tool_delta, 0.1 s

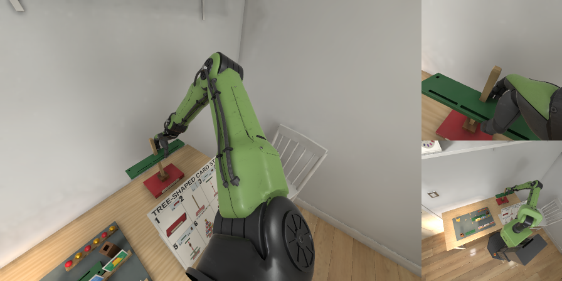R -250 496 522, -14 98 -16, -74 0 67, 54, tips 15 12 125, 23 81 126, 6 81 126, -10 44 56. Base. Head -60 39. Camera 728, 0 63 78, 100 0 0

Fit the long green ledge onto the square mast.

R495501524499501499485t503531494i499485498m499486497r500500500 B500500500 E500500
